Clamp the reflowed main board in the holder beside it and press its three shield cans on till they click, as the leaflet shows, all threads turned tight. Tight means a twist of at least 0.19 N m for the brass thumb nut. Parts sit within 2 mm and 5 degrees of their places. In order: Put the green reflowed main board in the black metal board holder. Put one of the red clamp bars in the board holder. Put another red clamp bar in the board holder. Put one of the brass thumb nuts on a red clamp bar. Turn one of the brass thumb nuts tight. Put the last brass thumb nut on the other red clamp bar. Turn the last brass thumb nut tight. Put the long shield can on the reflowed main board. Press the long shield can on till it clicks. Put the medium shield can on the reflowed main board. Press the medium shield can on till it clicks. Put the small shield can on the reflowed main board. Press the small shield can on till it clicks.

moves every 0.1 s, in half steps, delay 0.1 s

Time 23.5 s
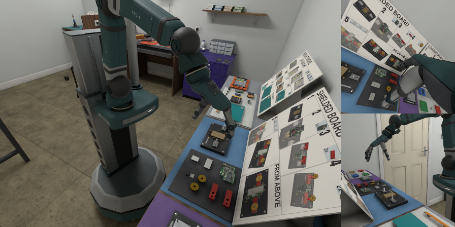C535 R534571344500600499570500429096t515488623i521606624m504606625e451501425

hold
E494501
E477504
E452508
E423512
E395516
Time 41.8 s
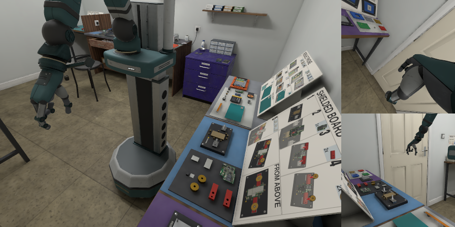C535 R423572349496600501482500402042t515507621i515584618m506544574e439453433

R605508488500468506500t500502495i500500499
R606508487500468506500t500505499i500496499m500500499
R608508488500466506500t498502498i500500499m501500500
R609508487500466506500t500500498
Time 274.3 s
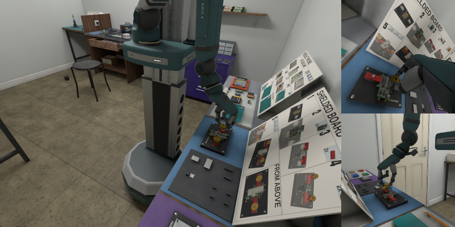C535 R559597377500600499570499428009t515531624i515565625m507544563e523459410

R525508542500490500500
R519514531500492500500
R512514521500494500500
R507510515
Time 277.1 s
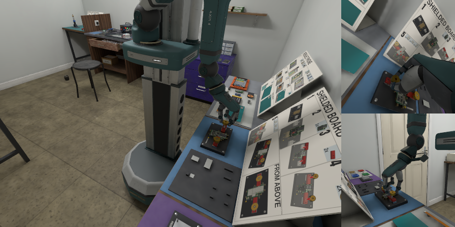C535 R565601387501600499576499435010t515530624i515564625m507545562e529462412

hold
hold
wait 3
R497500500
hold
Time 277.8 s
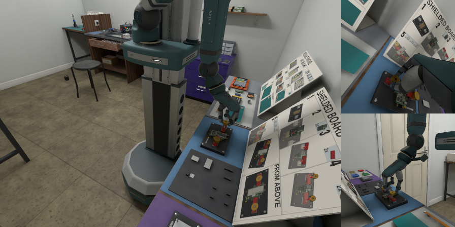C535 R565601387501600499576499435010t515530624i515564625m507545562e529462412

hold
hold
hold
R499502498
hold
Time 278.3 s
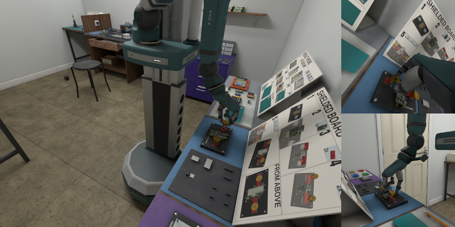C535 R564601387501600499576499435010t515530624i515564625m507545562e529462412

hold
hold
R499500498
hold
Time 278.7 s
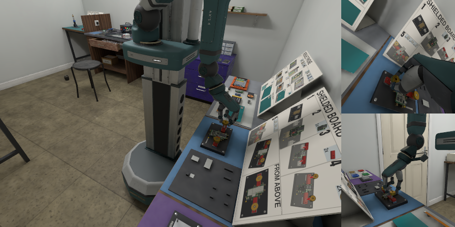C535 R564601387501600499576499435010t515530624i515564625m507545562e529462412

hold
hold
hold
hold
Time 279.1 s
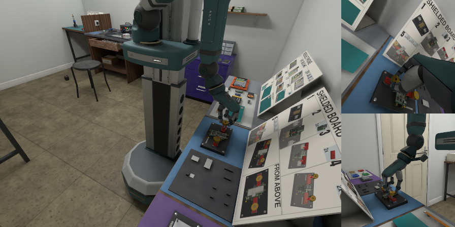C535 R564601386501600499576499435010t515530624i515564625m507545562e529462412

hold
hold
R501500502t501510497
hold
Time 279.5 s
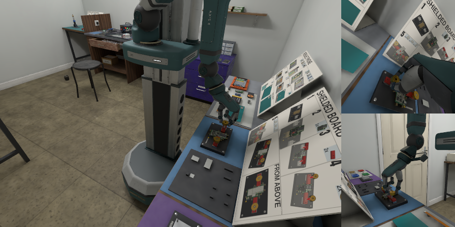C535 R564601386501600499576499435010t515530624i515564625m507545562e529462412

hold
hold
hold
R500502500
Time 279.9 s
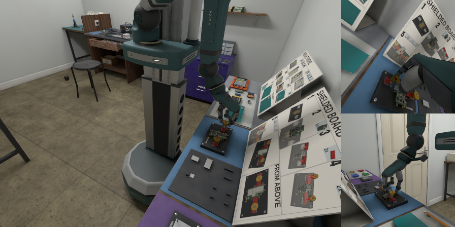C535 R564601387501600499576499435010t515530624i515564625m507545562e529462412

hold
R500504500
hold
R498502501
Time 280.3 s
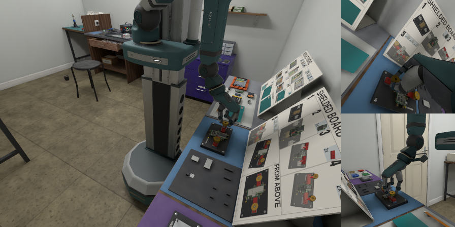C535 R564602387501600499576499435010t515530624i515564625m507545562e530463412

R498502501
hold
R500504500
hold
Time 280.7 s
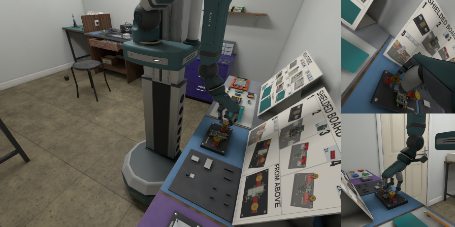C535 R564603387501600499576499435010t515530624i515565625m507545562e530463412

hold
R498502501
R498504501
hold
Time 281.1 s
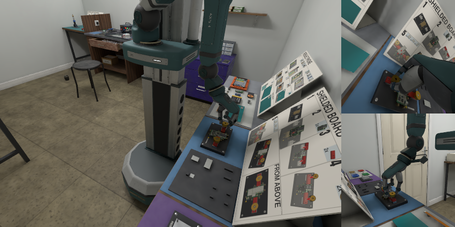C535 R564603387501600499576499435010t515530624i515565625m507545562e530464411

R500502503
R500502503t502509498
hold
R500498500
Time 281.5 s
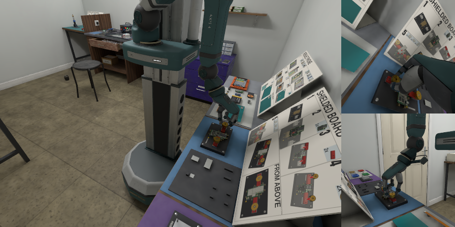C535 R564604387501600499576499435010t515530624i515565625m507545562e530464411

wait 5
R498500501
hold
hold
Rt501509498i501491498m500500501
Rt500499500i500501500m500500502
Rt500495500i501505500
Rt496496500i504504500m500500503
Rt490499500i509500500
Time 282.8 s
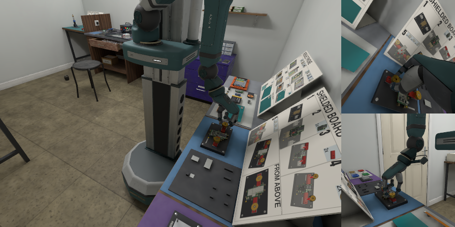C535 R564604387501600499576499435014t515528624i516568625m507545564e530464411

Rt486504500i513495500m500500502
Rt487507500i513493500m500500502
Rt494508500i506492500
Rt502510500i499491499
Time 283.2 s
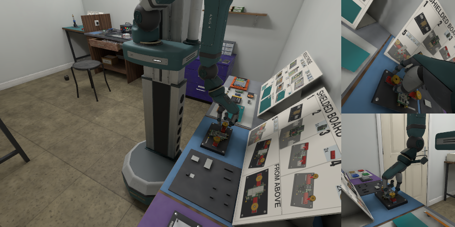C535 R564604387501600499576499435011t501530624i529565626m507545567e530464411

Rt508511499i494489497
Rt510507500i494492498m500500501
Rt509506499
Ri495494498
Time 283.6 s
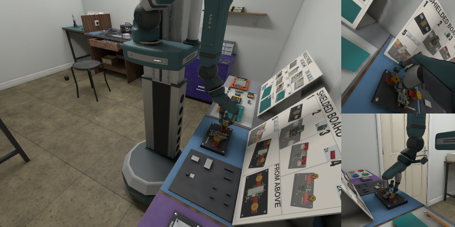C535 R564604387501600499576499435001t502536625i528559626m507545568e530464411

Rt509506498i495494497
Rt510506498i494493497
Rt511507497i493493496
Rt511508497i493492497
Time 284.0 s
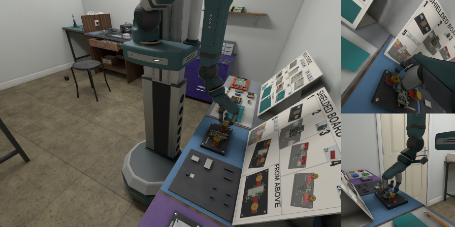C535 R564604387501600499576499435006t506533625i523562626m507545568e530464411

Rt510510497
Rt509510497i497490497
Rt504500500i498500500m500500501
Rt502497500i498502500
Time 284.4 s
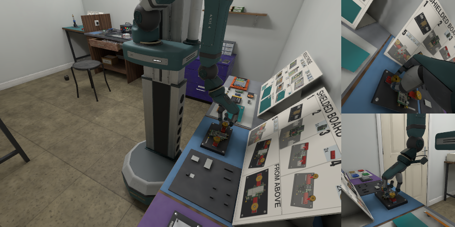C535 R564604387501600499576499435009t514531625i516565626m507545568e530464411

Rt501495500i499504500
Rt499496499i501503499
Rt493498500i507501500
Rt487503500i513497500
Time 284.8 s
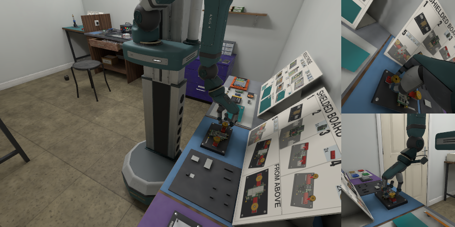C535 R564604387501600499576499435016t515526624i516569625m507545569e530464411

Rt484507500i514494500
Rt489509500i509492500
Rt498510499i502492499
Rt506511499i496490498
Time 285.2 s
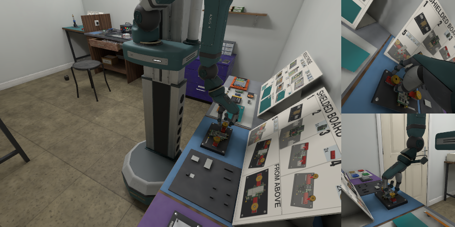C535 R564604387501600499576499435006t499532625i530562626m507545569e530464411

Rt509511499i494489497
Rt509506500i495493498
Rt509505500
Rt510505499i495494498
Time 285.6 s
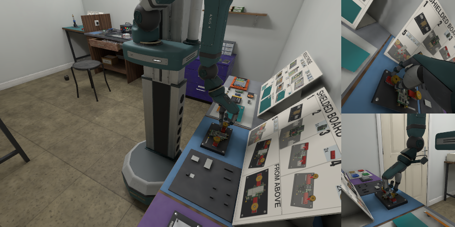C535 R564604387501600499576499435001t502536625i528559625m507545569e530464411

Rt510506498i494494497
Rt511506497i493494497
Rt511508497i493493497
Rt511509497i494492497
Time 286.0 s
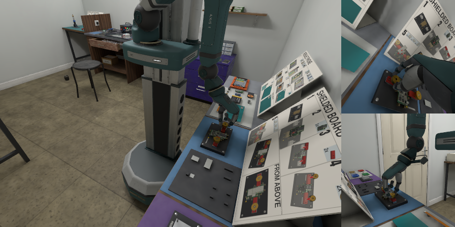C535 R564604387501600499576499435007t507532624i522563626m507545569e530464411

Rt510510497
Ri498490497
Rt503498500i498501500
Rt502495500i499504500
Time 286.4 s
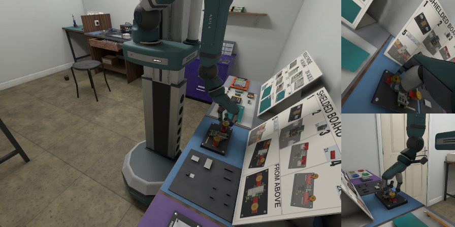C535 R564604387501600499576499435009t515531625i515565625m507545569e530464411

Ri499504500
Rt495497500i504503500
Rt488501500i510499500
Rt484505500i515495500
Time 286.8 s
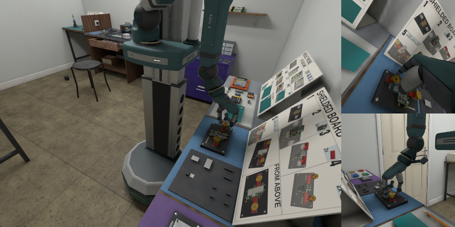C535 R564604387501600499576499435016t515526625i515569626m507545569e530464411

Rt487508500i513493500
Rt495509499i506492499
Rt504511499i498490498
Rt509511498i494489497
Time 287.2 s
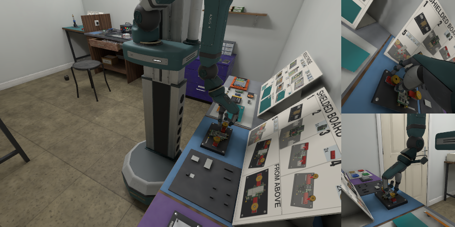C535 R564604387501600499576499435006t499533625i531562626m507545569e530464411

Rt509506500i494492498
R500500500
Rt509505499i495494498
Rt510506498i495494497
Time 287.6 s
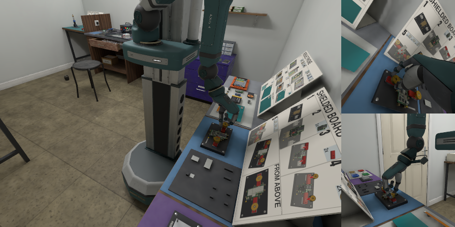C535 R564604387501600499576499435002t503535625i527559625m507545569e530464411

Rt511506498i494494497
Rt511507497i493493497
Rt511508497i493492497
Rt510510497i494491497
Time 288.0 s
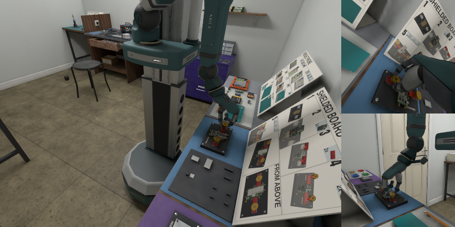C535 R564604387501600499576499435008t509531624i521563625m507545569e530464411

Rt508511497
Rt503500500i498501500
Rt502497500i500503500
Rt501495500i499504500
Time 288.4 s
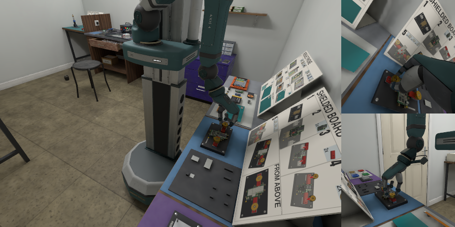C535 R564604387501600499576499435011t515530625i515566626m507545569e530464411

Rt498496500i502503500
Rt491499500i508501500
Rt486504500i514496500
R500500500t485507500i514493500
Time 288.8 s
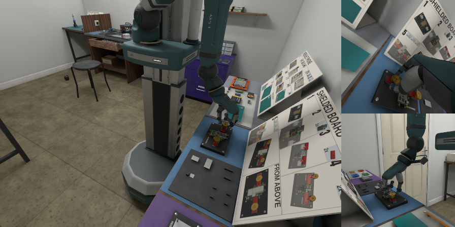C535 R564604387501600499576499435016t513526625i517569626m507545569e530464411

Rt491508499i508492499
Rt500510499i501491498
Rt507511499i495489498
Rt509510499i494490498
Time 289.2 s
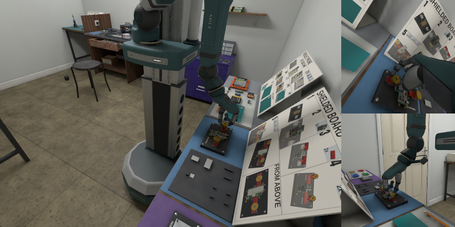C535 R564604387501600499576499435003t499534624i530560625m507545569e530464411

Rt509506500i495494499
Ri495494498
Rt510505499i495494497
Rt511506498i494494497
